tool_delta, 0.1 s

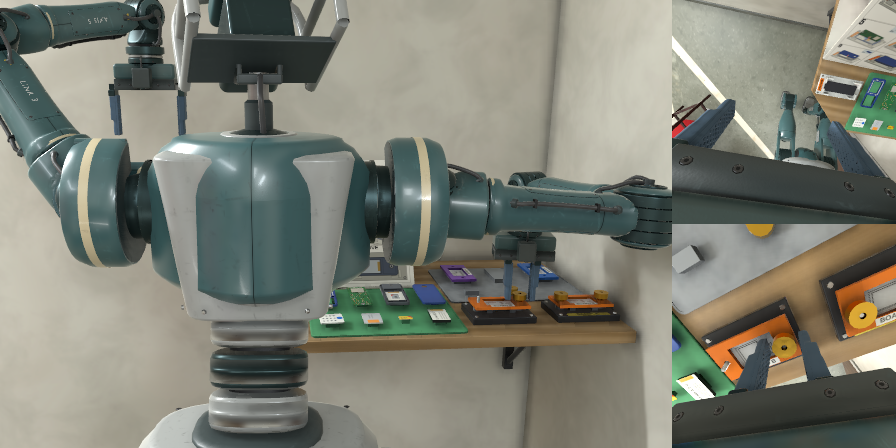R 361 415 1150, 0 100 0, 99 0 -12, 34. L -356 105 1205, 0 100 0, 100 0 4, 110. Base. Camera 1312, 0 23 97, 100 -1 0

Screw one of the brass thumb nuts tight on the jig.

R500500500500500501485 L500500500 B500500500
